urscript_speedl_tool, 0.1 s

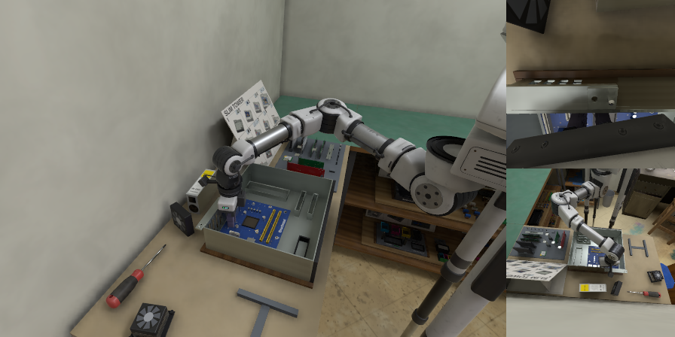R -67 607 602, 0 100 0, 15 0 99, 13. Base. Camera 623, 0 56 83, 100 0 0

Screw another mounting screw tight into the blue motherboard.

speedl(in_tool([0.002, -0.001, -0.004, 0.00, -0.04, -0.02]), a=5)
rq_move(255)
set_base([0.000, 0.000, 0.00])
